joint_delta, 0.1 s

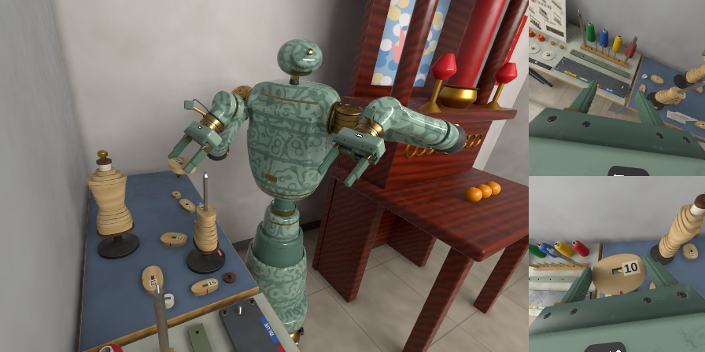R joints 60 -12 -34 91 46 -149 102, 581 -42 1192, 69 -21 -70, -28 -96 1, 89. L joints 84 91 -60 130 100 -70 48, 452 351 1238, 73 -21 -65, -26 -96 1, 67. Torso joints 404. Base. Camera 1036 516 1485, -77 -48 -42, -56 83 8

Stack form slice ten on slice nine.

R500500500499500500500496 L500500500500500501499500 B481532473
